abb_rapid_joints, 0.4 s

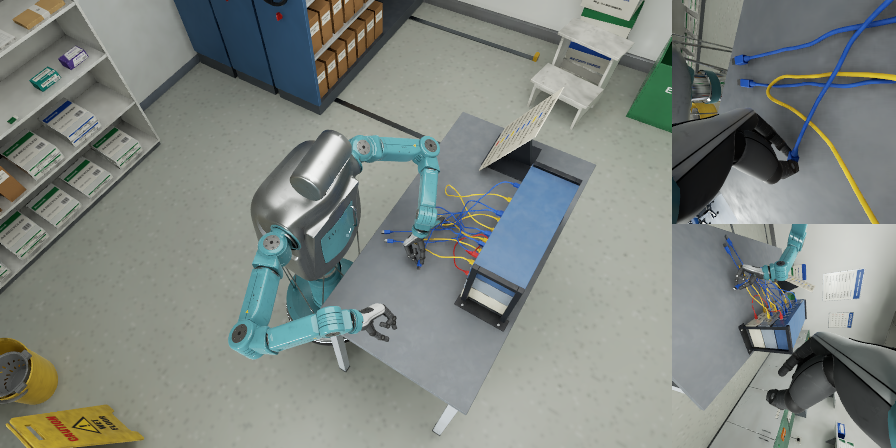R joints 100 70 -63 108 108 -64 -63, 515 -270 1190, 65 0 -76, 1 100 1, 14, tips 15 26 124, 15 68 126, 6 44 74. L joints 58 52 -76 118 74 -66 -127, 404 142 833, 57 -40 -72, 81 14 57, 2, tips 15 -34 124, 16 -59 125, 7 -44 65. Torso joints 300. Base. Camera 734 -658 2526, -36 39 -85, 82 57 -9
T_ROB_R: MoveAbsJ [99.6,69.9,-63.3,108.2,107.6,-64.1,-62.6], vmax, fine, tool0;
T_ROB_R: g_MoveTo 14.3;
T_ROB_R: Set_thumb [15.3,26.4,124.3];
T_ROB_R: Set_index [15.4,67.6,125.7];
T_ROB_R: Set_middle [6.5,43.7,74.2];
T_ROB_L: MoveAbsJ [58.2,51.6,-75.7,118.1,73.7,-65.5,-126.5], vmax, fine, tool0;
T_ROB_L: g_MoveTo 2.3;
T_ROB_L: Set_thumb [15.0,-34.1,124.2];
T_ROB_L: Set_index [15.9,-59.0,125.0];
T_ROB_L: Set_middle [6.7,-43.8,64.5];
Set_torso [300.1];
Set_base [0.0,0.0,0.0];

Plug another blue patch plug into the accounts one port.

T_ROB_R: Set_thumb [15.6,26.6,124.3];
T_ROB_R: Set_index [15.5,67.4,125.3];
T_ROB_R: Set_middle [6.4,43.8,74.4];
T_ROB_L: MoveAbsJ [64.7,55.7,-70.3,126.1,82.0,-72.5,-121.3], vmax, fine, tool0;
T_ROB_L: g_MoveTo 0.0;
T_ROB_L: Set_thumb [17.0,-49.6,118.7];
T_ROB_L: Set_index [17.9,-44.5,119.5];
T_ROB_L: Set_middle [6.7,-44.8,63.6];
Set_base [0.1,0.0,0.0];
